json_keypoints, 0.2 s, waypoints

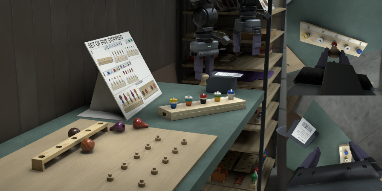R 359 -330 202, 0 0 -100, -96 26 0, 94. L 379 -70 137, 0 0 -100, -22 -98 0, 38. Base. Camera -518 1230 439, 66 -72 -23, -74 -67 -1
{"right": {"points": [359.6, -330.1, 321.5, 414.4, -345.2, 201.4, 304.5, -315.0, 201.6]}, "left": {"points": [379.3, -69.5, 256.9, 372.8, -97.9, 137.0, 385.4, -41.7, 136.8]}, "base": [0.0, 0.0, 0.000]}

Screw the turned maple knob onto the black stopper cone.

{"left": {"points": [377.8, -70.9, 241.9, 375.4, -80.9, 122.0, 379.8, -61.4, 121.9]}, "base": [-0.1, -0.2, 0.000]}
